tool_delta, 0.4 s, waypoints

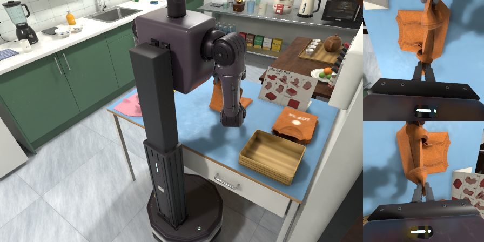R 275 749 1197, 16 97 17, 63 -23 74, 8. L 171 750 1285, 15 97 18, -64 23 -74, 8. Base. Camera 1739, -4 63 77, 100 6 0

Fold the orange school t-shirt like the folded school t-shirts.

R500542552512500501499 L501457551488501500499 B501500500
